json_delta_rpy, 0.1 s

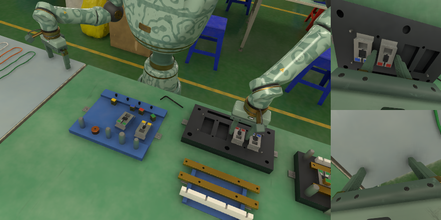R 359 -310 13, 0 0 -100, 0 -100 0, 110. L 216 503 46, 0 0 -100, 28 -96 0, 46. Base. Camera 794 529 644, -59 -35 -73, -60 80 11

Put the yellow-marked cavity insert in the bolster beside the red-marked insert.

{"left": {"position": {"x": 0.9, "y": -1.7, "z": 14.9}}}
